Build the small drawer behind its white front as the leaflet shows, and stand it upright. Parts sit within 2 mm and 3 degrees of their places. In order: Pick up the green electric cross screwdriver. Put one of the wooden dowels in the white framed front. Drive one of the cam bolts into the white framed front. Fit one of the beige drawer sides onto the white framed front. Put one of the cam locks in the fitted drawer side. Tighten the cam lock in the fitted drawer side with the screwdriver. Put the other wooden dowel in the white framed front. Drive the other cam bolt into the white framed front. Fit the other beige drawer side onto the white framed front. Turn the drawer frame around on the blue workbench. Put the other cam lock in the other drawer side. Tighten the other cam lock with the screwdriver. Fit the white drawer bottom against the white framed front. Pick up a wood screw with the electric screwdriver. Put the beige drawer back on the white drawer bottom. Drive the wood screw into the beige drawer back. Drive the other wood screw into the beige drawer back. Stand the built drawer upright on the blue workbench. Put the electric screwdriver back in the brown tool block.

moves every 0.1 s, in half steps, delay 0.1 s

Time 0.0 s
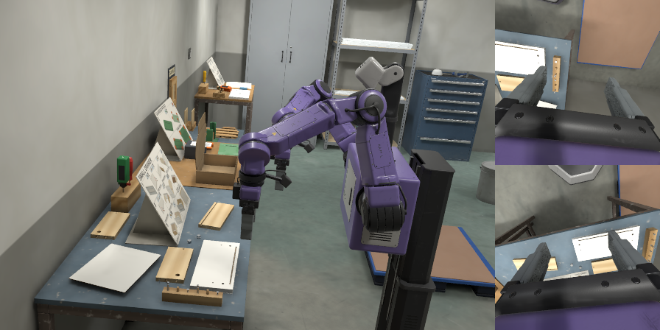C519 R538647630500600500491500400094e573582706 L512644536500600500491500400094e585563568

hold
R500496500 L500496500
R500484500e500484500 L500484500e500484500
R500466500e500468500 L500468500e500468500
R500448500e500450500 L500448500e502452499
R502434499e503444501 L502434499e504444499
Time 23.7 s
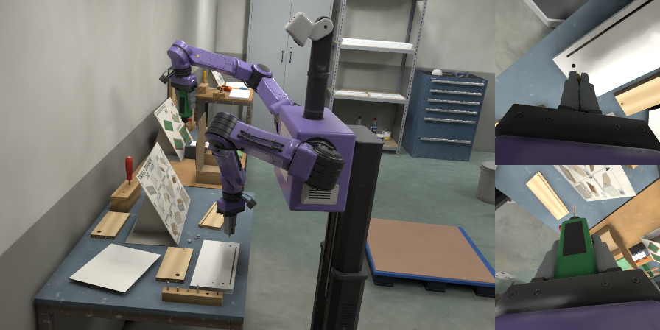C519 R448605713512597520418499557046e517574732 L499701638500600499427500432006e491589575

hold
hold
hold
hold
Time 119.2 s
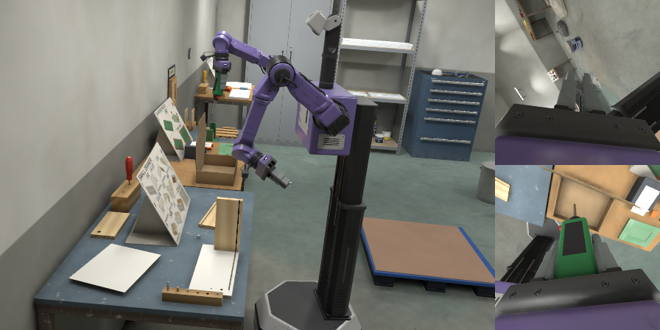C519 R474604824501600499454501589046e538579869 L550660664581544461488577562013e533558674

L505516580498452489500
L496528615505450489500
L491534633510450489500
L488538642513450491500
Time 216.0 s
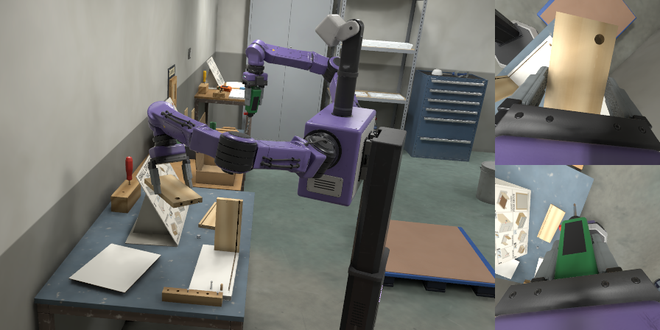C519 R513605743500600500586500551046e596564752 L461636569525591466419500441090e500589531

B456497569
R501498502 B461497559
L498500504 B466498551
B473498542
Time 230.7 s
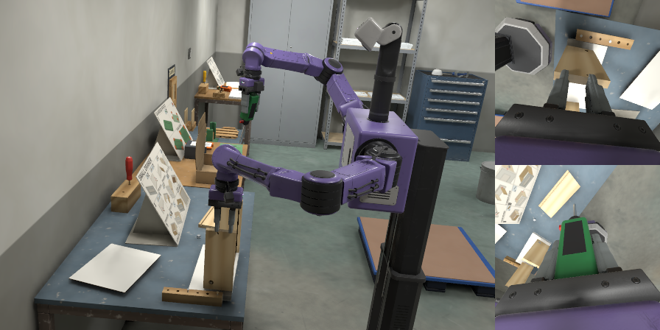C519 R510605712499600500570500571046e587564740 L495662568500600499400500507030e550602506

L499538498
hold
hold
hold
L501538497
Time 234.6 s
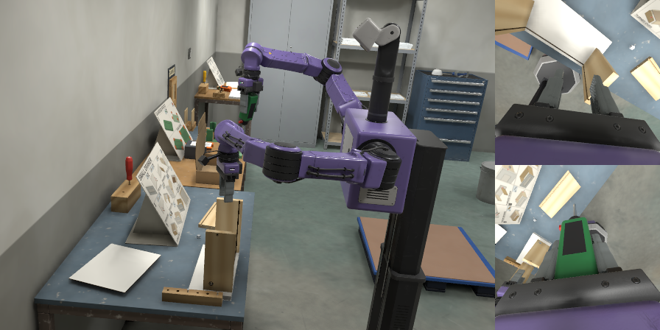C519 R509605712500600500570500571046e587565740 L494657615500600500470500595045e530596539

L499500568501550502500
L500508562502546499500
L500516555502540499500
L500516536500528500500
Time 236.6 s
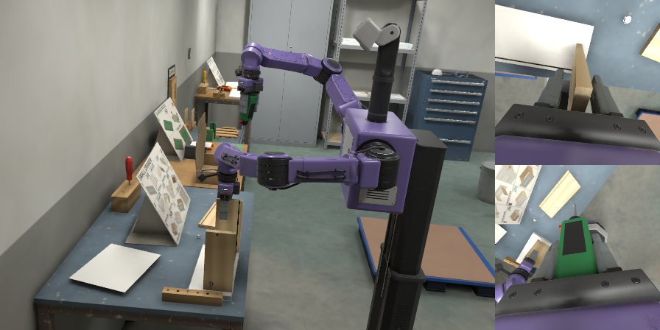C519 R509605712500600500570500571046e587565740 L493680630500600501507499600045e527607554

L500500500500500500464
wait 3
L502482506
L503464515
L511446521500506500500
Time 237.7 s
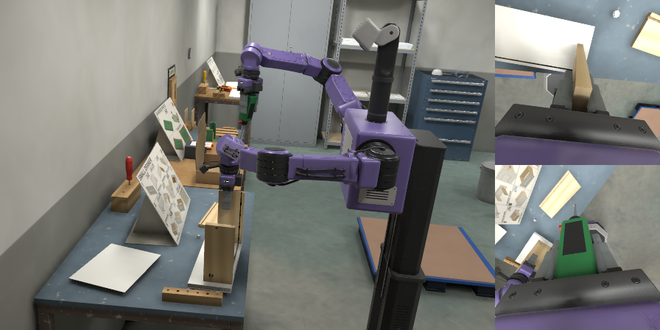C519 R508605712500600500570500571046e587565740 L496671633501600503512497599019e527603554

L569460503494548502500
L565468498494548502500
L563474494494548502500
L561480491494548502500
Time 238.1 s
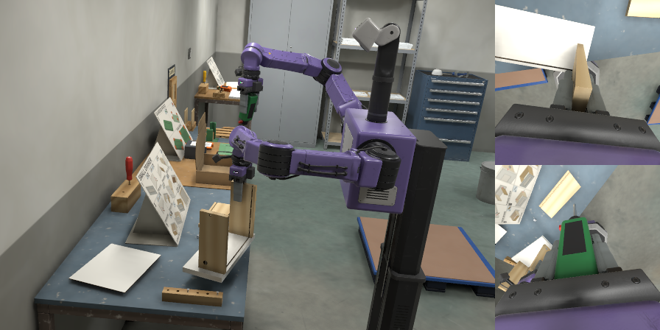C519 R508605712500600500570500571046e587565740 L506665634501600503538497592019e527598552

L559484488494548502500
L557488484495548503500
L553490482495550503500
L549492480495550503500
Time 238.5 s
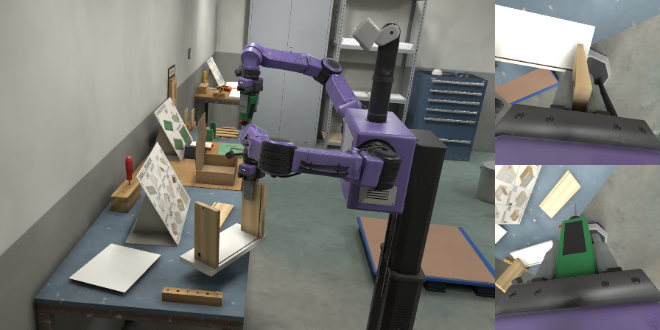C519 R509605712500600500570500571046e587565740 L516663633502600503562497578019e528596549

L545492478495550503500e503488491
L540494476495548503500
L536494474496548505500
L532494472496548505500
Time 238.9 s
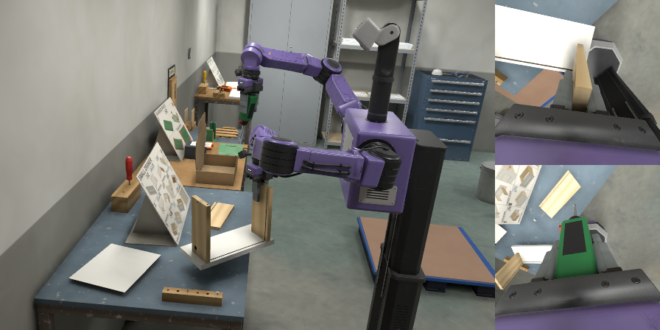C519 R509605712500600500570500571046e587564740 L523662630503600502582496557019e529595546

L527494468497548507500
L523494466497548507500
L520496465497548507500
L517496465496548505500
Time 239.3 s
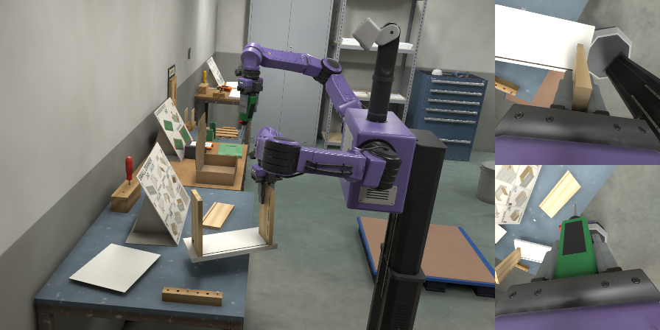C519 R508605712500600500570500571046e587564740 L528662625503600502595497532019e530593541

L513496465497548507500
L509496466497548507500
L505496468500548507500
L500496467499548506500
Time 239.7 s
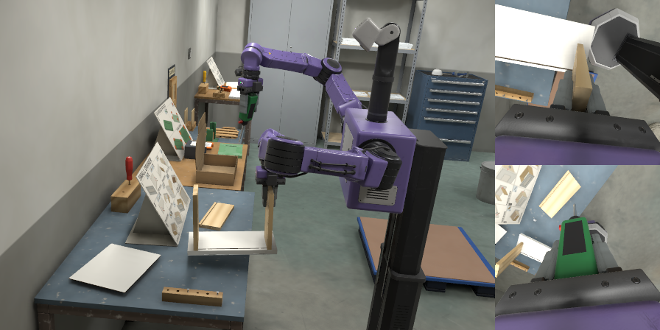C519 R508605712500600500570500571046e587564740 L530663620503600501600497505019e531591537

L495496467500548507500
L491496468498546508500
L487496470499546510500
L481496472500546512500
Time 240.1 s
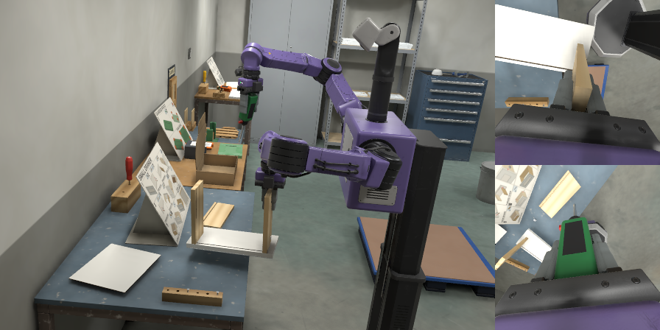C519 R508605712500600500570500571046e587564740 L530663614503600500597497477019e533589533

L480496473502546511500
L475496473503546508500
L475498473503546508500
L470498476502548506500
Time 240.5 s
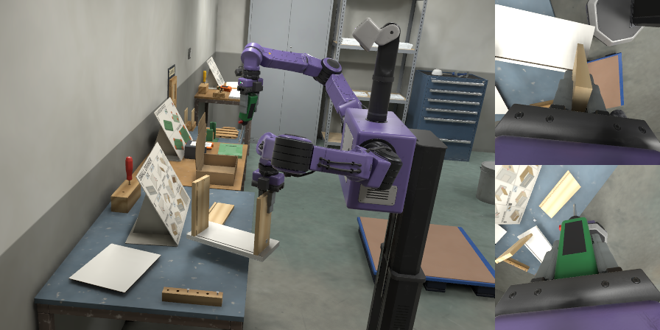C519 R509605712500600500570500571046e587564740 L527664610501600499587499451019e535587529

L467500479503548508500
L460498483503548508500
L459500484504546507500
L455500486504546507500
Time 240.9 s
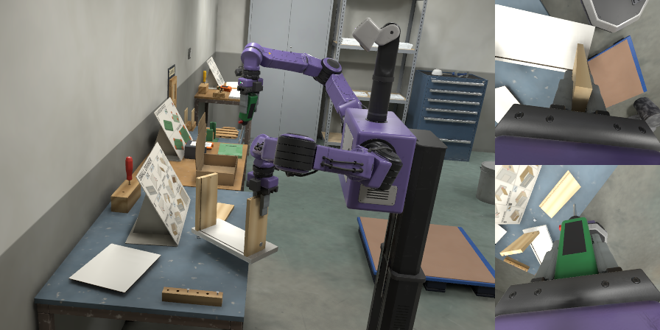C519 R508605712500600500570500571046e587564740 L522664606501600499570499429019e537586528

L455502489504546507500
L453502490504548507500
L451504494504548507500
L448504498505548504500e494510509
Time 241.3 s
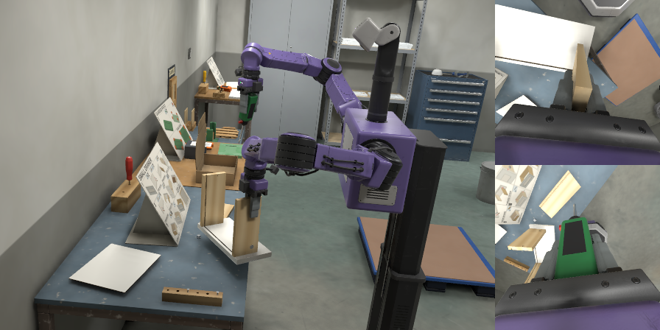C519 R508605712500600500570500571046e587564740 L515666604500600499548499412019e537585528

L447508499505548504500e492512513
L446510502505548504500e489514517
L445512503506546506500e489514519
L453520505508540504500e487518520
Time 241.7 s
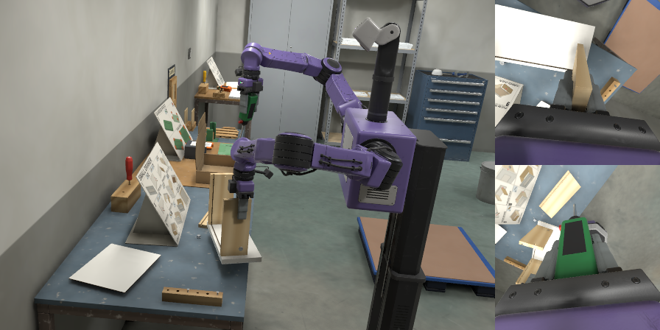C519 R509605712500600500570500571046e587564740 L506668604500600498522498402019e535586530

L462528504507532503500e488522518
L478536503e489528512
L488540500
L497532499507502503500
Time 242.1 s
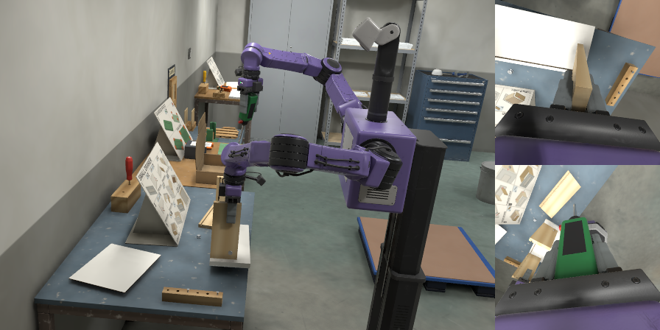C519 R508605712500600500570500571046e587564740 L499673604499600498501498400019e533589534

L503522501
L504512502
L504508502506502498500
L503510501
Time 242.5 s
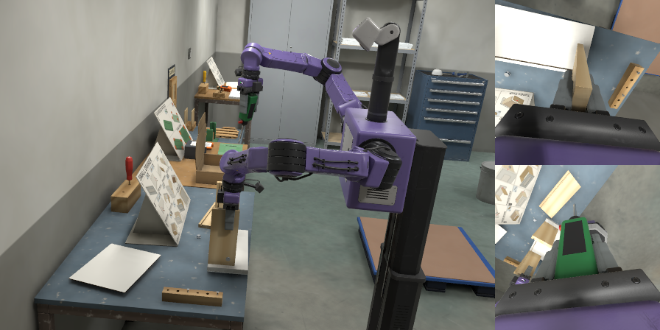C519 R508605712500600500570500571046e587564740 L498678604498600499500499400019e532592534

L503510501
L502506499503500501500
hold
hold
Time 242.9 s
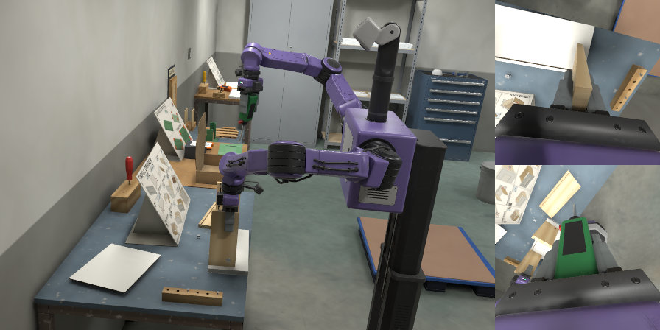C519 R509605712500600500570500571046e587564740 L498679604499600500500500400019e532593534

L502494499505498504500
hold
hold
hold
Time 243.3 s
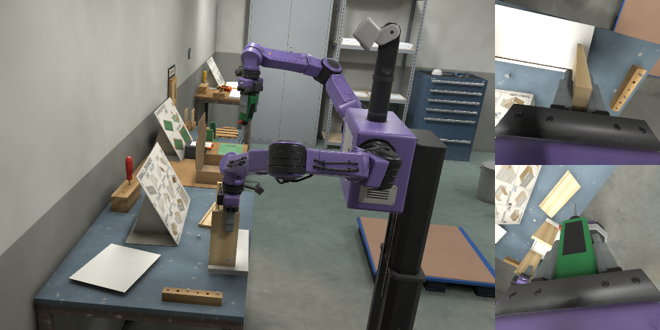C519 R509605712500600500570500571046e587564740 L498679604498600500500500400019e532593533

hold
L502494499505498504500
hold
hold
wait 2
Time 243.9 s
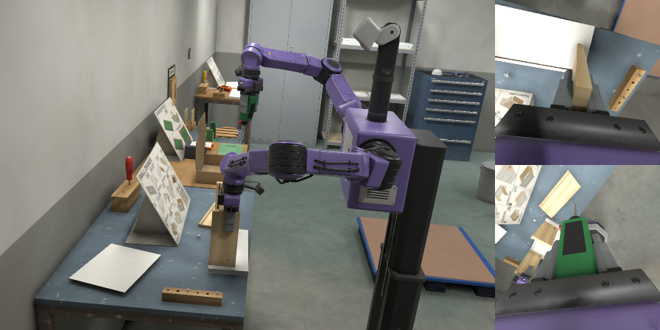C519 R509605712500600500570500571046e587564740 L499679604498600500501501400019e533592533

L500500500499502498521
hold
hold
hold
L502500499503500501500
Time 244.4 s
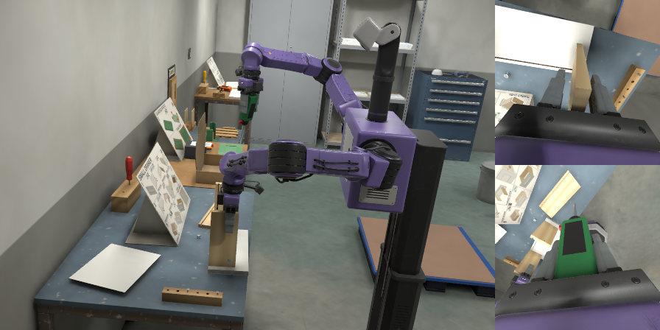C519 R509605712500600500570500571046e587564740 L498679604499600500500500400040e532592534

hold
L503484501499502498500
L501454502498502497500
L499418503
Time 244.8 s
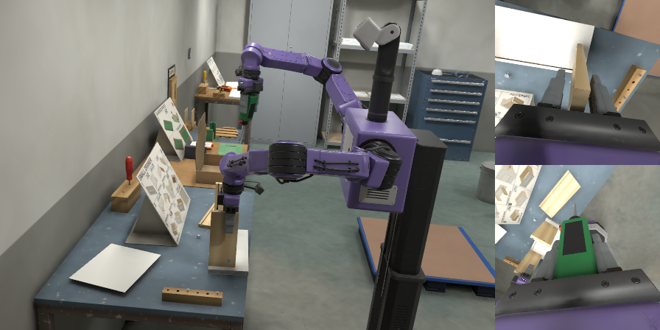C519 R509605712500600500570500571046e587564740 L499679604499600500500500400040e533592533

L499394503
L501382502
L502378499
L502394499499482498500
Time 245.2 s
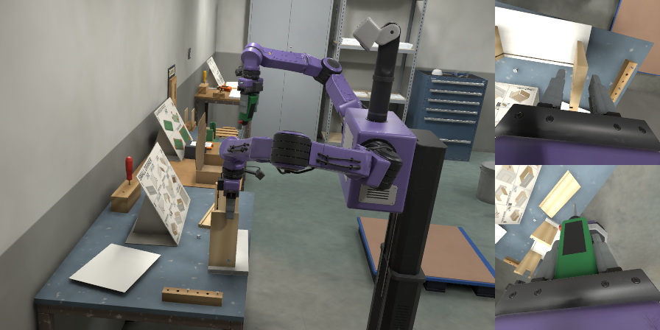C519 R509605712500600500570500571046e587564740 L498664604500600500499500400040e534585532

L502430499499444498500
L501466502501404497500
L500490500502378499500
L500500500502370499500
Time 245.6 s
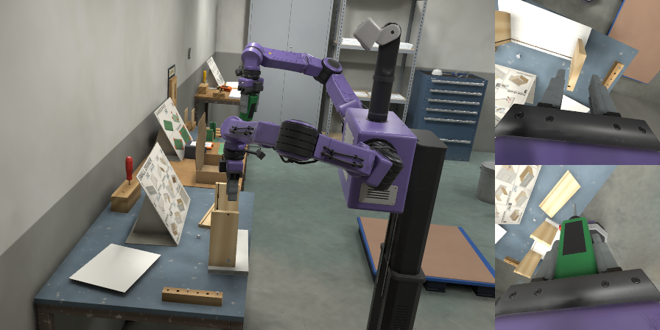C519 R509605712500600500570500571046e587564740 L499651604500600499522499403040e537579532

L502500499500368500500
L502500499500368500488
L502498499500368500500e499516491
L500500500502368499500
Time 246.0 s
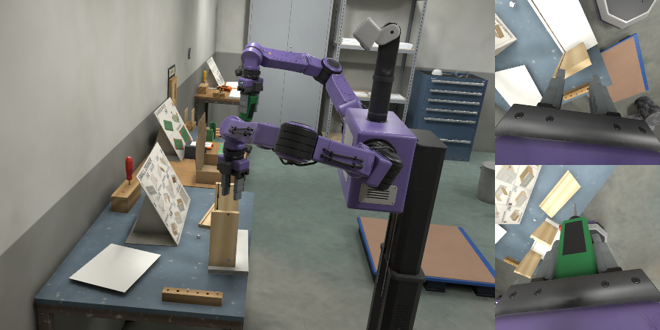C519 R509605712500600500570500571046e587564740 L499650605501600500582500443040e537580531

L500500500502368499500
L500500500503368501500
L500500500500366500500
L502500499500366500500
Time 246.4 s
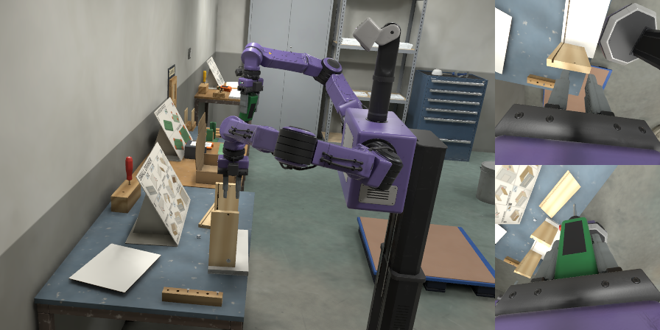C519 R509605712500600500570500571046e587564740 L498651605501600501599499513028e536583530

L502500499500366500500
L502500499500386500500
L500500500501426502500
L499500498501464502500
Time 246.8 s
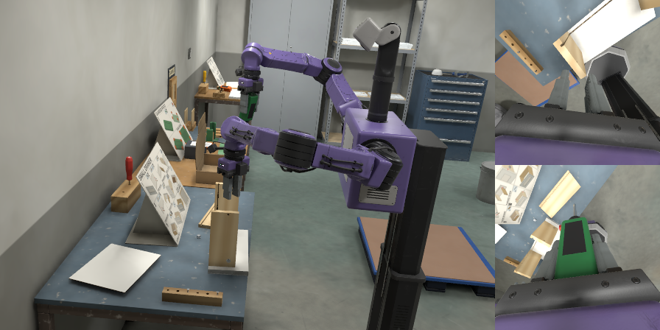C519 R509605712500600500570500571046e587564740 L499651605500600501565499576028e536584529

hold
hold
hold
hold
B501500495
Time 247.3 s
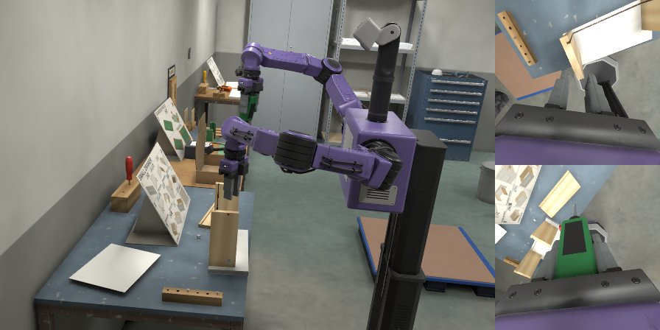C519 R509605712500600500570500571046e587564740 L498651604499600502552499585028e536585529

B502500485
B504500472
R502498503 L501498504 B506500459
B508500448
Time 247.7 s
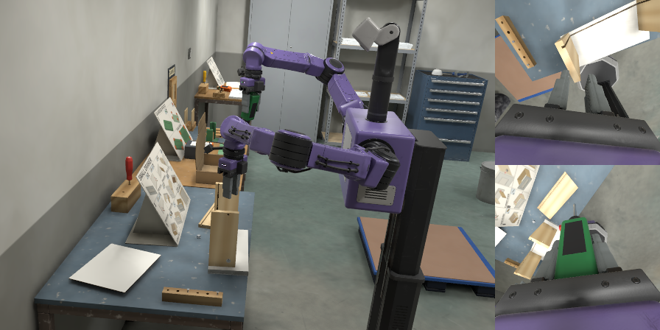C519 R511605715500600500572500569046e590564741 L497651608499600502555499583028e532585532

B510499438
R502498503 B511499430
L501500502 B512499423
R503498501 B512499419
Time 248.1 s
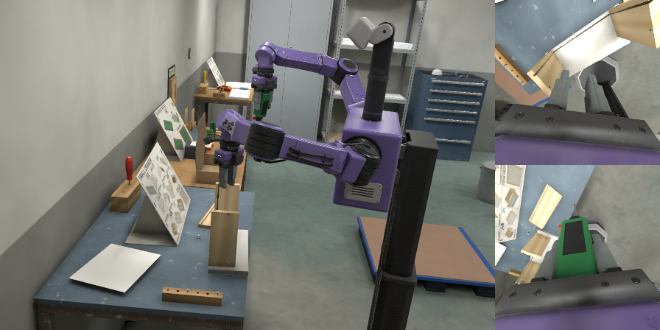C519 R525605733500600500583500556046e607564746 L493650630499600502568499573028e516585548

B513499415
B513499414
R503498501 B513499414
B513499417
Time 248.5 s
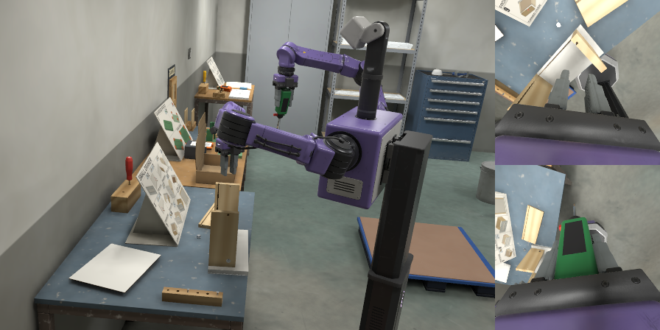C519 R548605753500600500593500536046e631565747 L494651660499600502583499556028e497585576

B512499421
R501496497 B511499428
B510499436
B509499446
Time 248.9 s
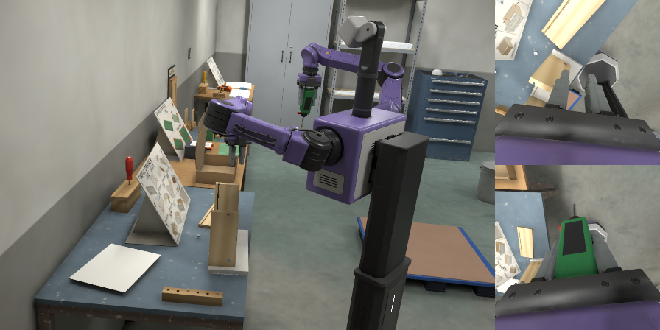C519 R575605767500600500599500515046e654565743 L501651688500600502593499536028e486585605

R498496497 B507499456
L498500497 B504500468
B503500480
R497496495 L498498494
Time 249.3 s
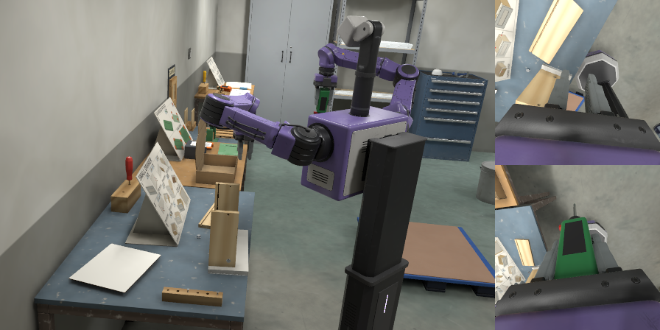C519 R591605773500600500600500502046e666565738 L508651704500600502597499524028e482585623

hold
hold
hold
hold
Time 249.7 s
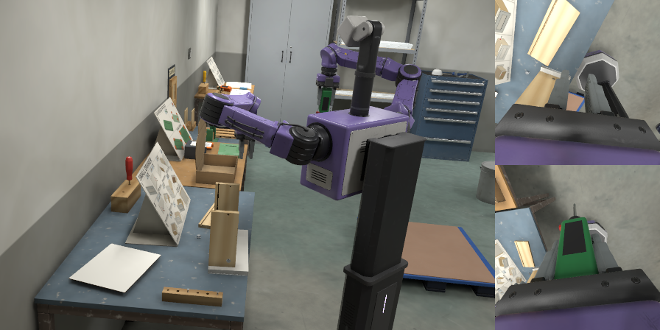C519 R593605773500600500600500501046e668564737 L509651705500600502597499523028e482585625

hold
L470506486500484500500
L436514475500468500500
L408520465499454498500
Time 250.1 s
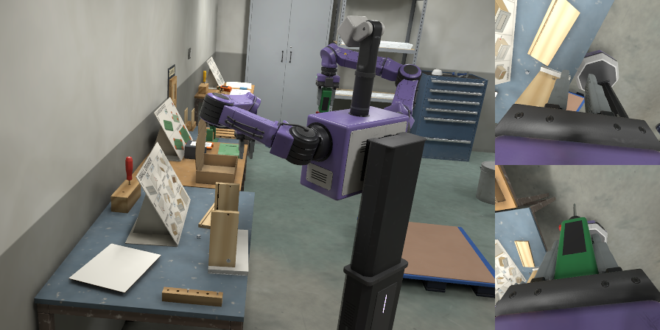C519 R593605773500600500600500501046e667564737 L509651705500600502597499524028e481585624

L398522462499450498500
L397522460499448498500
L400522460498448501500
L405524457498448501500
